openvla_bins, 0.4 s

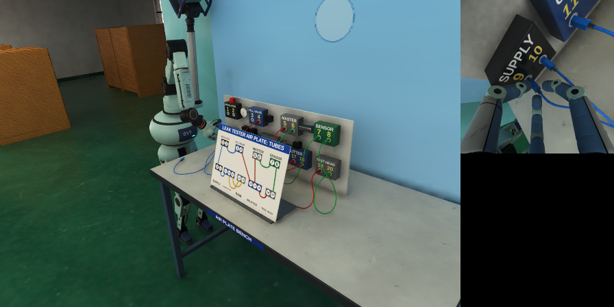R -49 -89 1723, 66 43 62, -39 90 -21, 20, tips 0 -19 147, 16 9 147, -16 9 147. Base. Camera 738, -7 -91 -41

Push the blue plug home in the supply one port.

128 128 128 128 128 128 22 128 128 128 106 115 114 150 116 114 128 128 128
